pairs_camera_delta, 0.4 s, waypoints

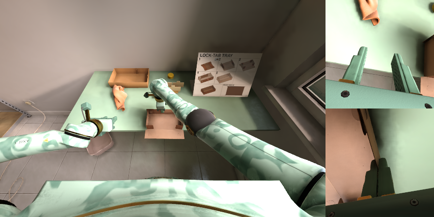R -3 14 716, 8 59 80, 1 -81 59, 0. L -265 52 548, 1 -16 99, 100 0 -1, 39. Base. Head 0 54. Camera 1393, 0 -58 -81

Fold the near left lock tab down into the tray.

R: position x=+0 y=+0 z=+1 rotation rx=+0.0 ry=-0.4 rz=+0.3 grip=+30 | L: position x=+0 y=+0 z=+0 | base forward=+0 left=+0 turn_left=+0.0
